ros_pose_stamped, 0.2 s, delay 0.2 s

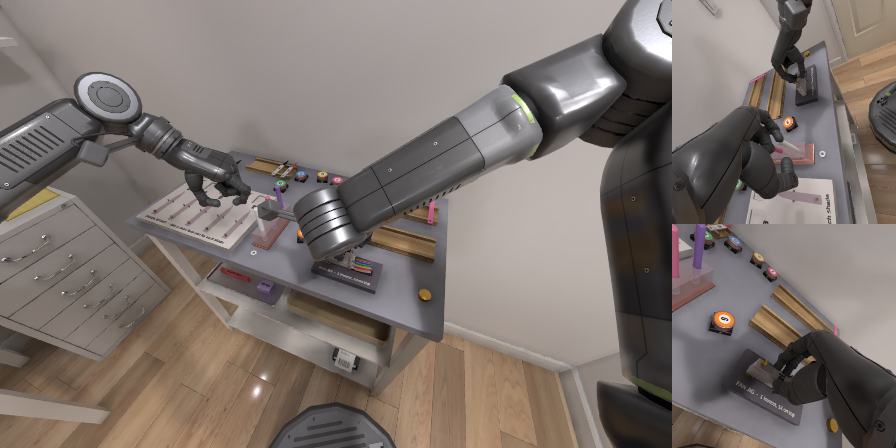R 432 -72 68, 2 -2 -100, 88 -47 3, 10, tips 15 35 125, 24 60 125, 6 59 126, -10 41 62, -22 40 56. L 523 155 139, 0 -6 -100, 6 100 -6, 13, tips 17 -27 106, 18 -67 107, 7 -43 74, -9 -40 66, -21 -39 59. Base. Head -8 38. Camera 142 -11 448, 70 -11 -71, -14 -99 2
right_pose: {position: {x: 0.4317, y: -0.0720, z: 0.0678}, orientation: {x: 0.857, y: 0.515, z: 0.005, w: 0.015}}
right_gripper: {position: 0.0102}
right_thumb: {thumb_x: 0.0146, thumb_y: 0.0347, thumb_z: 0.1248}
right_index: {index_x: 0.0237, index_y: 0.0603, index_z: 0.1255}
right_middle: {middle_x: 0.0061, middle_y: 0.0595, middle_z: 0.1258}
right_ring: {ring_x: -0.0098, ring_y: 0.0411, ring_z: 0.0623}
right_little: {little_x: -0.0216, little_y: 0.0399, little_z: 0.0565}
left_pose: {position: {x: 0.5234, y: 0.1553, z: 0.1394}, orientation: {x: -0.031, y: -0.999, z: 0.028, w: 0.001}}
left_gripper: {position: 0.0127}
left_thumb: {thumb_x: 0.0173, thumb_y: -0.0274, thumb_z: 0.1062}
left_index: {index_x: 0.0175, index_y: -0.0668, index_z: 0.1075}
left_middle: {middle_x: 0.0066, middle_y: -0.0433, middle_z: 0.0740}
left_ring: {ring_x: -0.0095, ring_y: -0.0399, ring_z: 0.0661}
left_little: {little_x: -0.0215, little_y: -0.0395, little_z: 0.0591}
base: {forward: 0.0000, left: 0.0000, turn_left: 0.000}
head: {pan: -0.140, tilt: 0.662}

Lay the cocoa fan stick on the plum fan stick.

right_pose: {position: {x: 0.4318, y: -0.0720, z: 0.0677}, orientation: {x: 0.857, y: 0.515, z: 0.005, w: 0.015}}
right_gripper: {position: 0.0142}
right_thumb: {thumb_x: 0.0145, thumb_y: 0.0320, thumb_z: 0.1251}
right_index: {index_x: 0.0238, index_y: 0.0614, index_z: 0.1256}
right_middle: {middle_x: 0.0062, middle_y: 0.0618, middle_z: 0.1261}
right_ring: {ring_x: -0.0099, ring_y: 0.0412, ring_z: 0.0629}
right_little: {little_x: -0.0213, little_y: 0.0400, little_z: 0.0564}
left_pose: {position: {x: 0.5233, y: 0.1556, z: 0.1394}, orientation: {x: -0.031, y: -0.999, z: 0.027, w: 0.001}}
left_gripper: {position: 0.0128}
left_thumb: {thumb_x: 0.0172, thumb_y: -0.0276, thumb_z: 0.1063}
left_index: {index_x: 0.0168, index_y: -0.0663, index_z: 0.1074}
left_middle: {middle_x: 0.0066, middle_y: -0.0433, middle_z: 0.0741}
left_ring: {ring_x: -0.0095, ring_y: -0.0398, ring_z: 0.0661}
left_little: {little_x: -0.0213, little_y: -0.0395, little_z: 0.0592}
head: {pan: -0.139, tilt: 0.661}
